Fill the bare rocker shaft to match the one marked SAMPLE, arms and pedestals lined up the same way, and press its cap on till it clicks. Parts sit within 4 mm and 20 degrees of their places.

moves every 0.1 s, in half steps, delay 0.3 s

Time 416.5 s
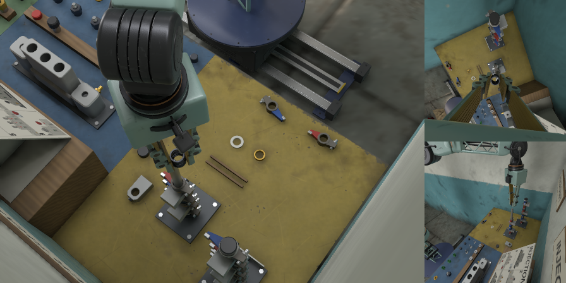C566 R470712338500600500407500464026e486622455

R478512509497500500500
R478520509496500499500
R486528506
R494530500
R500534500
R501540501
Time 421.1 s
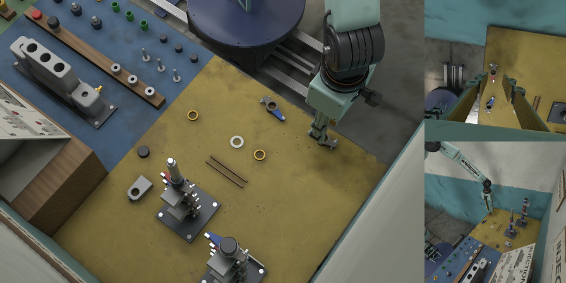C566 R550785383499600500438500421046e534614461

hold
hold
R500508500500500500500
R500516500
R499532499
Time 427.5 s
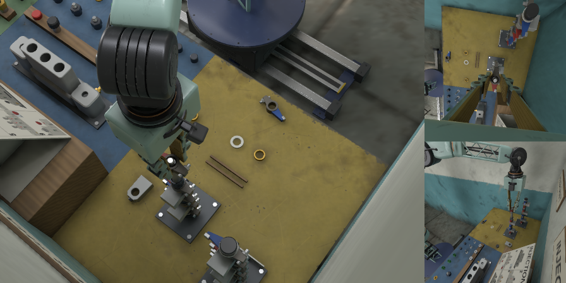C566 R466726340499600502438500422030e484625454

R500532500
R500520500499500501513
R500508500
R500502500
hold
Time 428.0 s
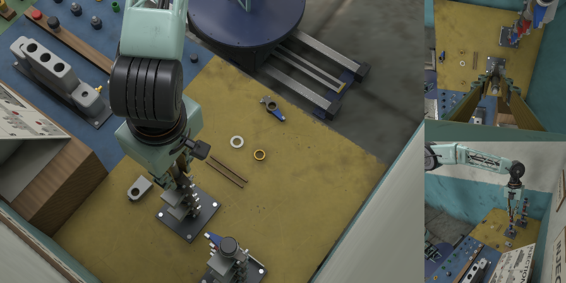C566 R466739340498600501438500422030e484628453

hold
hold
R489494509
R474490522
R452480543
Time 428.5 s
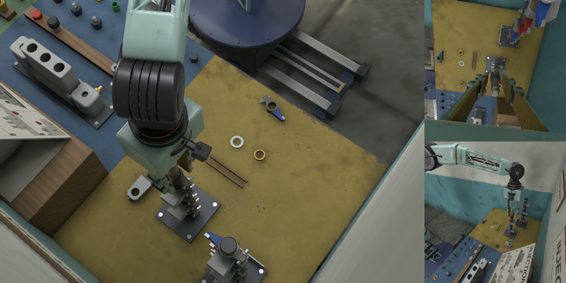C566 R466739340498600501438500422044e484628453

R441480557
R459504574500496497500
R485534584501492499500
R510558586501490499500
R519562583501490501500
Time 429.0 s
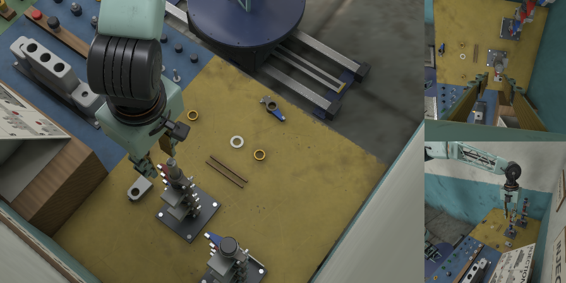C566 R456737351498600500439499421044e478614461

R521566580503490500500
R524568580503490500500
R523568578501490499500
R523566581501490499500
R523566581501488499500
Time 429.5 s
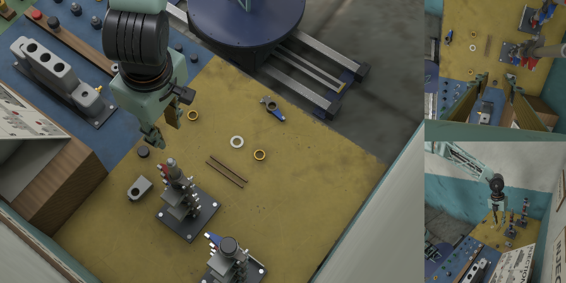C566 R460753372499600500446499416044e479602468

R524568580501488499500
R523570578503490497500
R521574574503490497500
R516574562501492499500
R514570546501494499500
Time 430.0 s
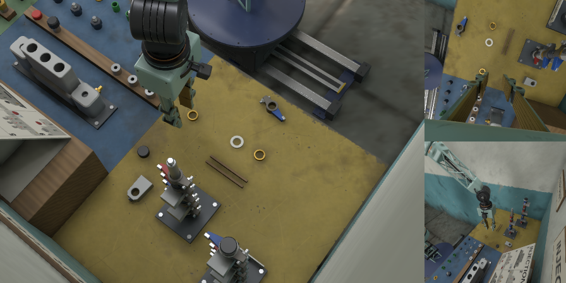C566 R466771393499600499455499411044e480598470

R508552527
R503534511
R500516503
hold
R500500500
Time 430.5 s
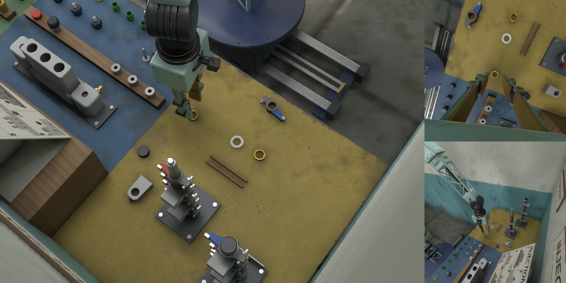C566 R469787403500600499459499409044e480603467

hold
hold
R500508500
R500516500
R500532500
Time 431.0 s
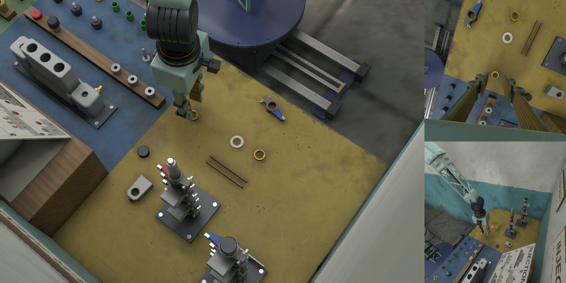C566 R469787403501600500459500409044e480604467

R500540500
R500544500
R499538499
R499526499499498501500
R500516500
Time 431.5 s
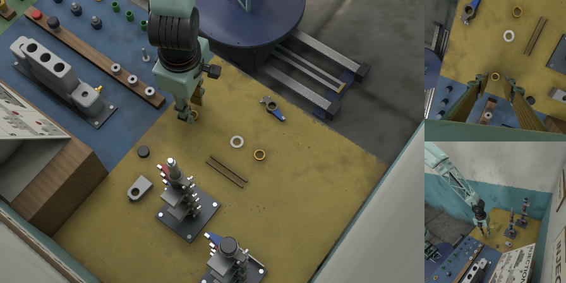C566 R469795403501600500459500409044e479609463

R501508501
hold
hold
R500500500500500500474
hold
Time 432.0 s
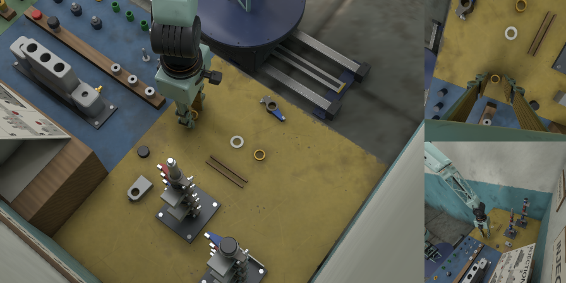C566 R469799403500600500460500409044e479612461

hold
hold
hold
hold
hold
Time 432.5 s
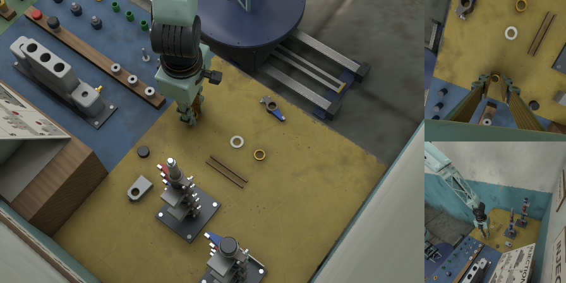C566 R469799403500600500460500409027e479612461

hold
R500482500
R500460497
R500426492500496500500
R499406483501492499500
R500396467503484500500
R501398452503478500500
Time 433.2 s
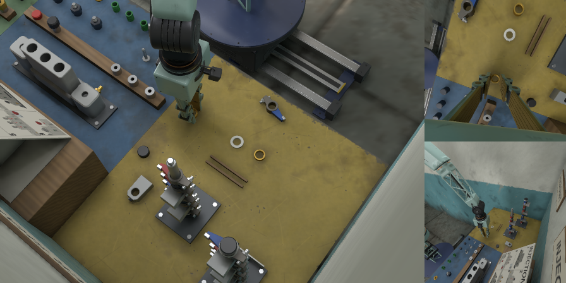C566 R468792402500600499460499408027e480607465

R501404441503474500500
R501402438501472499500
R499404436500472500500
R499404436500472500500
R499404436500472500500
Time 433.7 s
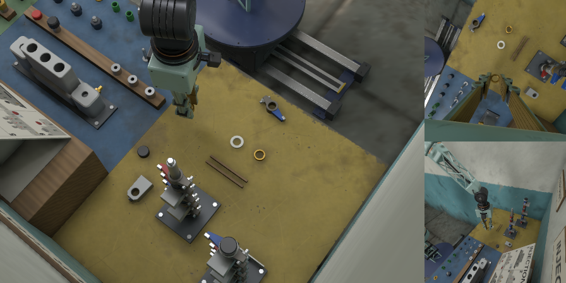C566 R469766391500600500479500402027e482596471

R499404436500472500500
R499404436500472500500
R501404435497472500500
R502404436499472499500
R501406435499472499500
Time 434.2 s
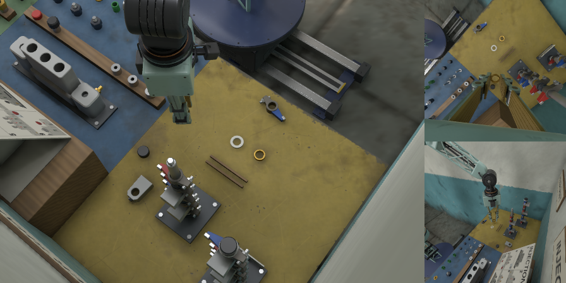C566 R469738373500600501506501400027e484593473

R499410431500472500500
R500420426500472500500
R503442418499478501500
R500468415499484501500
R499494431497490500500
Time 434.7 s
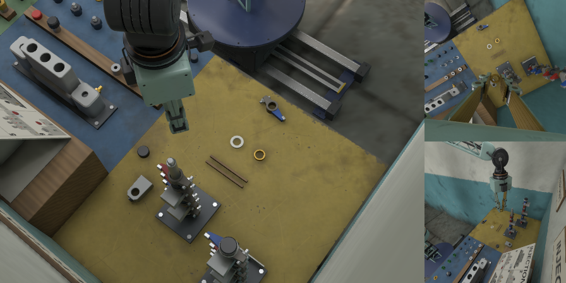C566 R469715356500600501530501405027e485598469

R500506453
R501506479
R500502492497500500500
hold
hold
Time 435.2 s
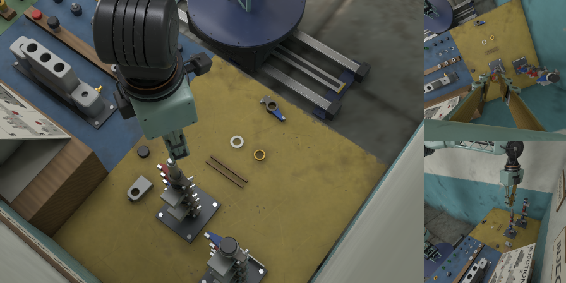C566 R469713344500600500536500407027e485614459

R494502495
R490506488501500499500
R487514482503500497500
R485522481501500496500
R490528488501500496500
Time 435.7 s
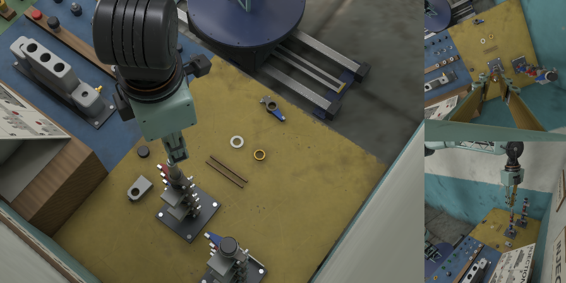C566 R468713343500600500536500407027e484615459

R496530496501500496500
R500534497
R500538500
R500548500
R500558500
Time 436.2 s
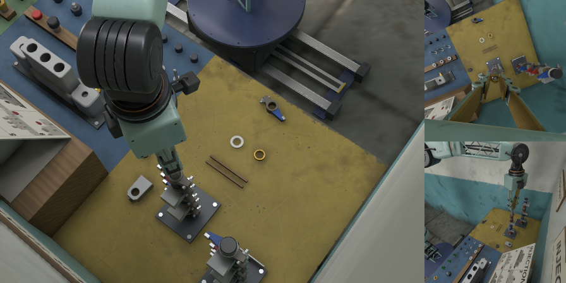C566 R466720340504600502536500407027e481625455

R500556500
R500548500
R500530500
R500520500499500501515
R500508500
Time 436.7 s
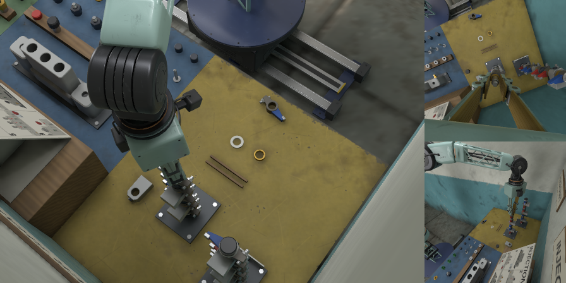C566 R466732340504600502536501407027e481628453

hold
R500502500
hold
hold
hold
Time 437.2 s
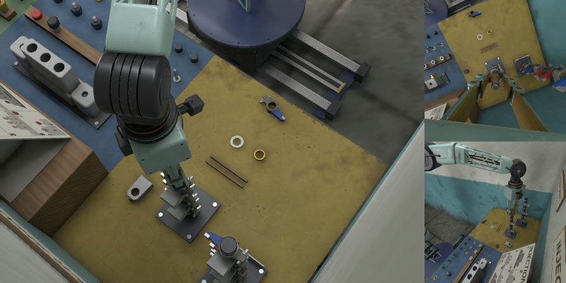C566 R466735340503600501536500407042e481628453

hold
R514494505
R534488513
R559480530500498500500
R565484544500492500510
R526512557499480501500
R475542565499468501500
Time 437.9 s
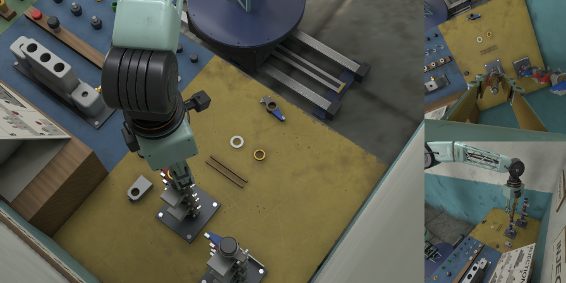C566 R472733343504600501536500407042e485622456

R439566566501462501500
R430568563501462501500
R430568555499462501500
R428570551499464501500
R426574538500472503500
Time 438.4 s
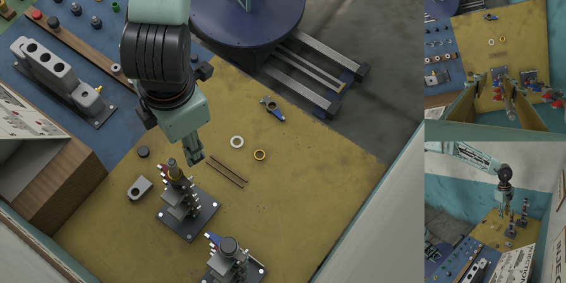C566 R467744358501600501559500420052e483608463

R426580524500480503500
R425580504
R427578484
R435576456
R445574438
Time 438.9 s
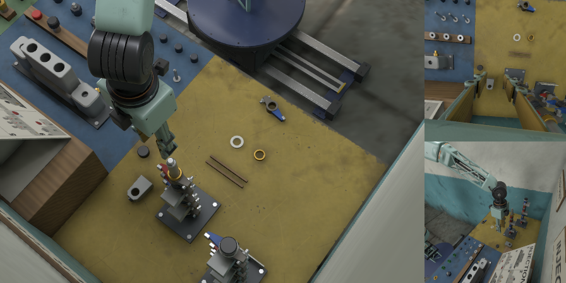C566 R449763366501600500576500435052e471614462

R460572438499500501500
R470570450
R483556468
R495538485
R501518496
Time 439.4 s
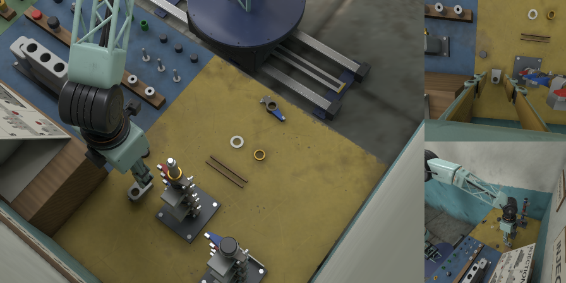C566 R436782354501600502576500435052e463641452

hold
hold
hold
hold
R501506499
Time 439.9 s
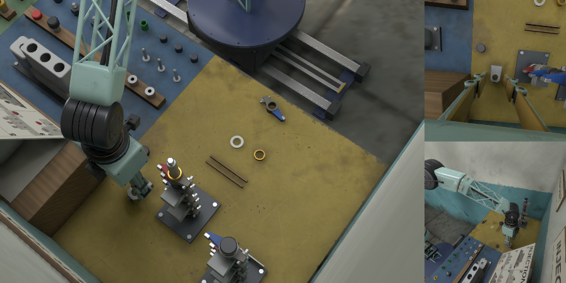C566 R435787352500600500576500435052e462645451

R501516499
R500532500
R500542500
R500542500
R501540499
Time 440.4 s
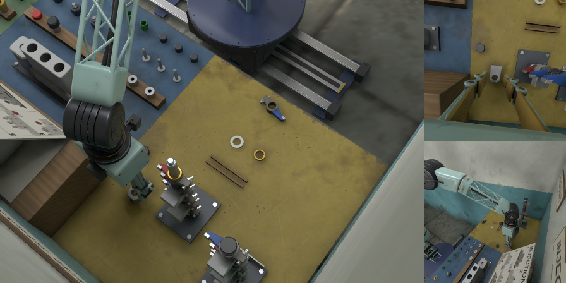C566 R435791352500600500576500435052e463647451

R500528500
R500516500
R500506500
hold
hold
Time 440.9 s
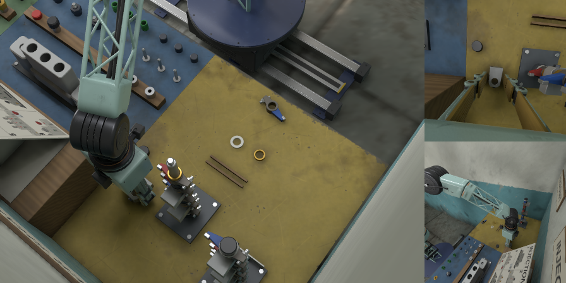C566 R435798352500600500576500435052e462653449

R499500501500500500477
R500500500
hold
hold
hold
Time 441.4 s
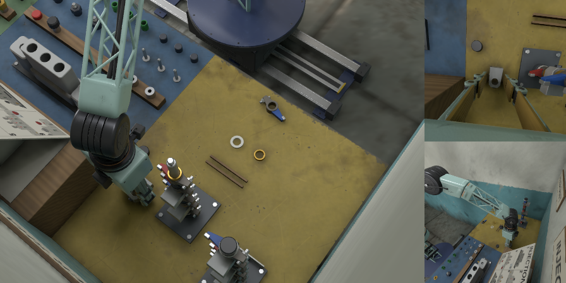C566 R435799352500600500576500435043e462653449

hold
R500500500500500500492
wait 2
R500480500
R499458501
R500422506
R500400508500502500500
R501398517503514500500
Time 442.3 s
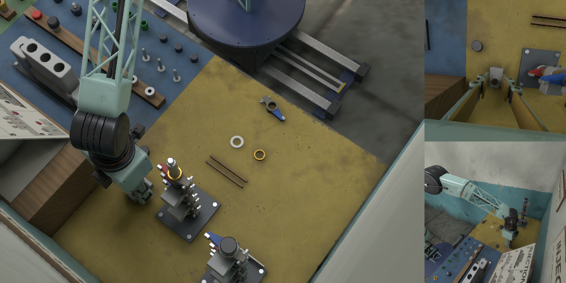C566 R435795352500600500576500435036e462650450

R501412523503528500500
R499438524504538498500
R501452523504540498500
R501462520503540500500
R501466523503540500500
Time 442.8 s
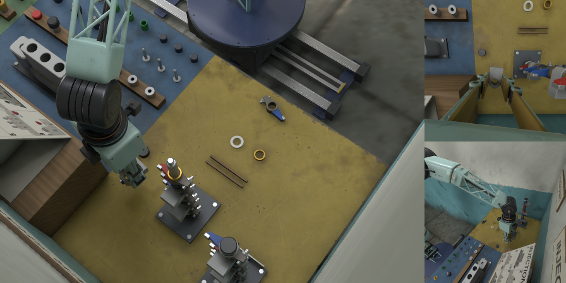C566 R435772357500600499561499421036e464631456

R499464524501540499500
R500466527501540499500
R501470528501540499500
R501470531503540500500
R498472531503540500500
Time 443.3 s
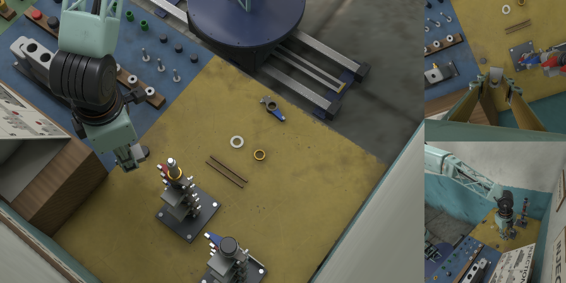C566 R435764362500600499532499405036e464620461

R498472531503540500500
R500472533501540499500
R500470533501538499500
R500472530501538499500
R501470528503540500500
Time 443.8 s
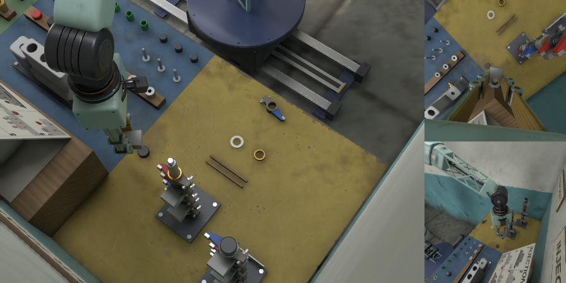C566 R435756371500600499493499400036e464610467

R501470528503540500500
R502466527503540500500
R504466525503540500500
R505464521501540499500
R506462517501538499500
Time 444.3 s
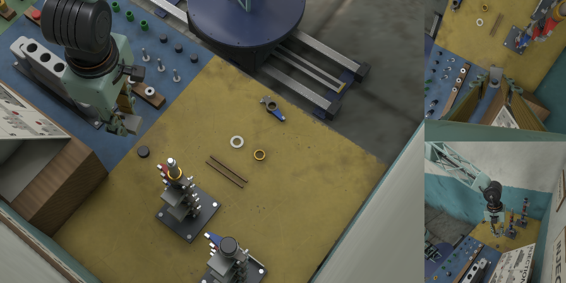C566 R435750378500600499462499408036e465600473

R508460512501538499500
R512458505503540500500
R511460500503540500500
R512462492503540500500
R514462485501540499500
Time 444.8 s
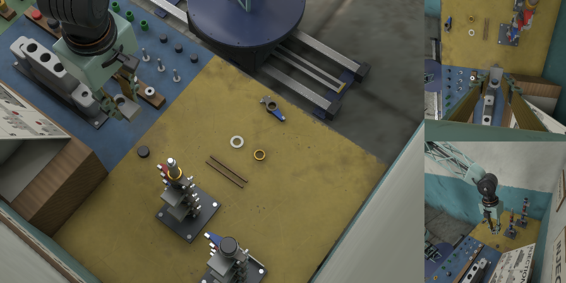C566 R437740382500600499431499427036e467592478

R515464481500538500500
R513468477500538500500
R515472473500540500500
R516474471500540500500
R516476468500540500500
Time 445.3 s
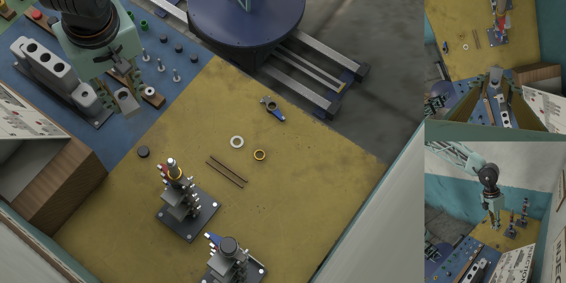C566 R441730378499600500410500456036e470591478

R514476467499538499500
R513478466499538499500
R513480468499540499500
R513480466500540500500
R514482464499540501500
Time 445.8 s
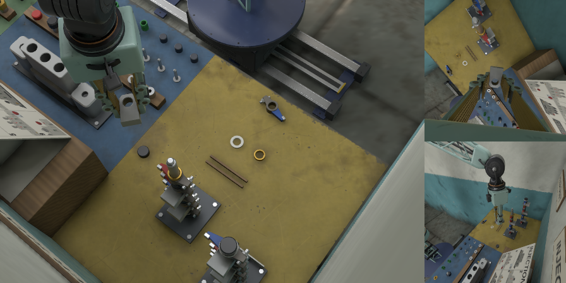C566 R445723369500600500400500494036e472594475

R514484464499538501500
R514482464497540500500
R513484466499540499500
R511484464499540499500
R514482461500538500500
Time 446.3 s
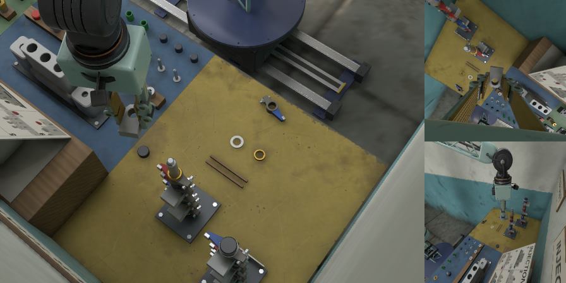C566 R448719361499600500403499526036e474599470

R518480457500538500500
R526480445499532501500
R532480437497526500500
R529486445
R520496461
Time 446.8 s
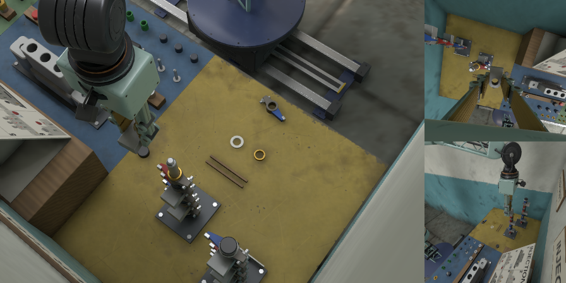C566 R453713349500600501419500559036e476610464

R509500481499500499500
R504500493
hold
hold
R508500497
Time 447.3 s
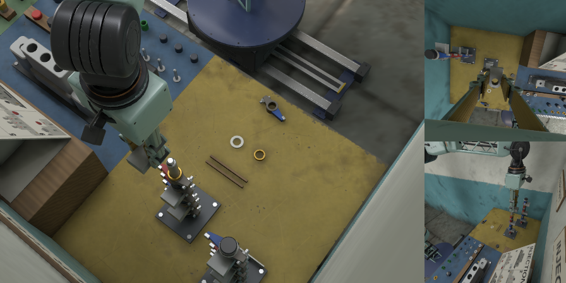C566 R457712342500600500422500562036e478620457

R520502494
R534502487
R542506484501500501500
R534516487503500500500
R518526492
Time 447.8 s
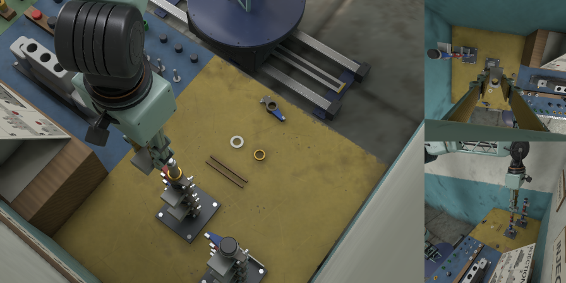C566 R460713341501600500422500562036e480621457

R506530497
R503534500
R500542500
R500548500
R500552500
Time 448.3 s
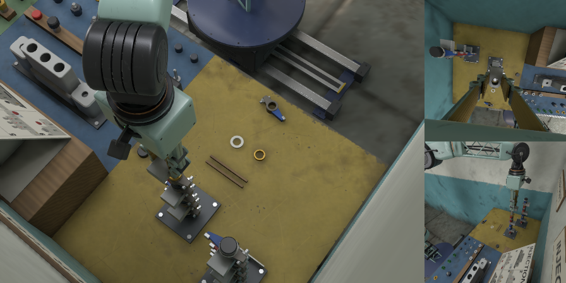C566 R465720339501600502422499562036e482626454

R500548500
R500536500
R500522500499500499514
R500508500
R500502500
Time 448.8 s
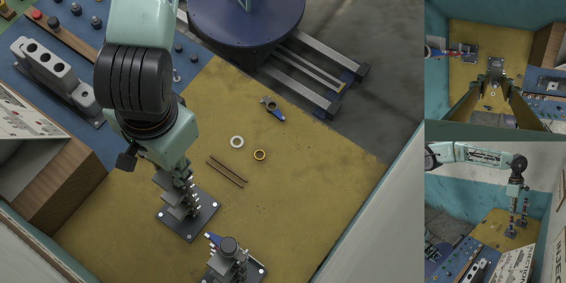C566 R465731339501600501422500562036e482628453

hold
hold
hold
R510494515
R524488530
R546478554
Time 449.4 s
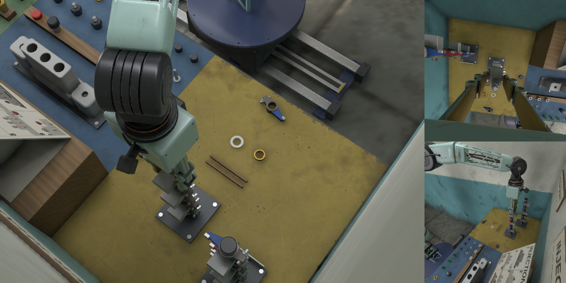C566 R465732339501600501422500562050e482628453

R561486570501498501494
R568518571501494501500
R567554557500490500500
R564584546503488500500
R562588542503488500500
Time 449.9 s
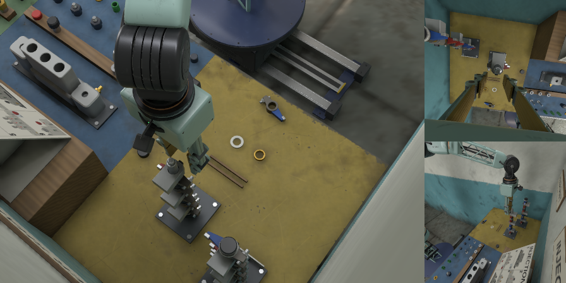C566 R475730350501600500421500561046e489608462

R562588539501488499500
R561590540500488500500
R561590540500488500500
R562590542500488500500
R559590539499488499500
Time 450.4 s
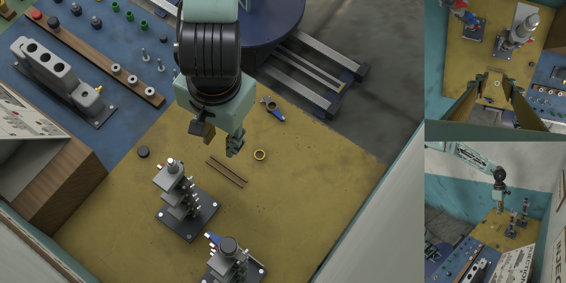C566 R491751362500600500415500553044e498606463

R555592538499488499500
R548588531500490500500
R536584523500492500500
R522566515
R507540507500498497500
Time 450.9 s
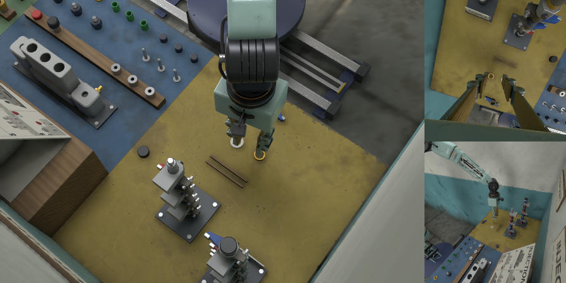C566 R507777372499600500410499543044e507612459

R501518501
hold
hold
hold
R500506500
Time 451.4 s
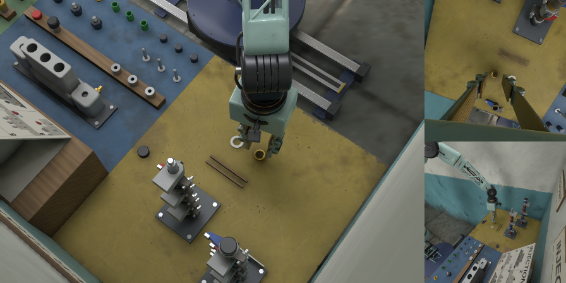C566 R510787374500600500409500541044e508618456

R500516500
R500530500
R500542500
R500544500
R500540500
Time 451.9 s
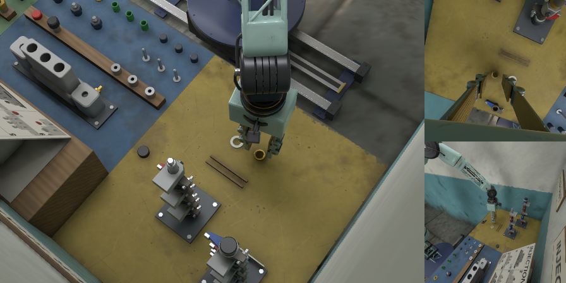C566 R510789374500600500409500541044e508620455

R500526500
R500518500
hold
hold
hold
